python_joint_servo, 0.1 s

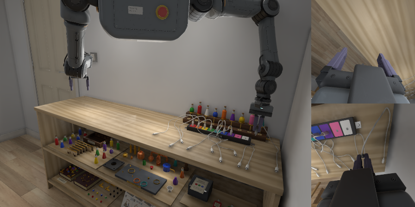R joints -18 96 -93 103 17 -2 129, -83 -557 123, -7 7 -100, -67 -74 -1, 10. L joints 26 10 -7 74 54 -105 -51, 544 347 206, 0 0 -100, 0 -100 0, 94. Torso joints 787. Base. Camera -800 120 479, 94 -22 -28, -21 -98 3
right.servo_j([-0.315, 1.673, -1.629, 1.799, 0.305, -0.044, 2.257])
right.gripper.move(0.010)
left.servo_j([0.446, 0.176, -0.122, 1.297, 0.938, -1.834, -0.885])
left.gripper.move(0.094)
torso.move(0.787)
base.move(0.000, 0.000, 0.000)

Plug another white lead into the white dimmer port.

right.servo_j([-0.317, 1.671, -1.647, 1.847, 0.460, -0.191, 2.207])
right.gripper.move(0.000)
